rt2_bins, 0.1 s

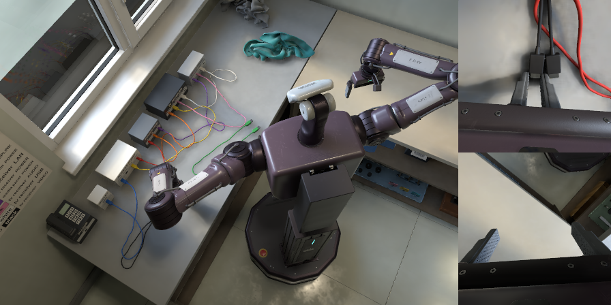R 329 -335 233, 0 0 -100, 0 100 0, 110. L 148 502 13, 0 0 -100, 91 41 0, 17. Base. Camera -437 278 1561, 43 -2 -90, -22 -97 -8

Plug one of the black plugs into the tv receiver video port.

0 128 128 128 128 128 128 0 128 128 128 128 128 128 255 128 128 128
